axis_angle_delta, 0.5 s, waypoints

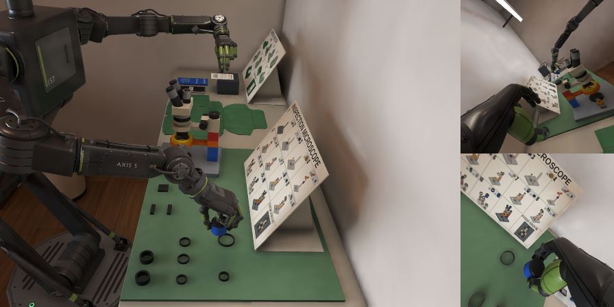R 632 -257 127, 0 0 -100, 95 32 0, 33, tips 15 22 124, 24 70 126, 6 70 125, -10 42 56, -22 41 51. L 505 434 277, 19 -47 -86, -32 80 -51, 51, tips 15 -14 124, 24 -80 125, 6 -80 125, -10 -41 66, -21 -39 59. Base. Camera 735 -935 778, -11 83 -54, 98 17 6

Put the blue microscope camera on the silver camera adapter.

right position: -5.4 11.4 6.1; rotation: 0.00 0.02 1.00 13.1; gripper: 1.8; thumb: 0.1 1.8 -0.4; index: -0.1 -0.9 -0.2; middle: 0.0 -0.9 -0.2; ring: -0.1 0.0 0.0; little: 0.0 0.0 0.0
left position: 0.0 0.0 -0.2; gripper: 5.0; thumb: 0.0 0.0 0.0; index: 0.0 0.0 0.0; middle: 0.0 0.0 0.0; ring: 0.0 0.0 0.0; little: 0.1 0.0 0.0
base: 0.0 0.0 0.0
